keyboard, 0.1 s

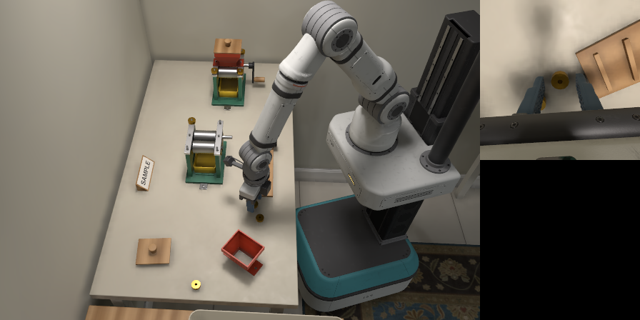R 38 1120 752, 1 100 0, 45 -1 90, 42. Base. Camera 1142, 0 77 63, 100 1 0

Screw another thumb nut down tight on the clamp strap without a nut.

-
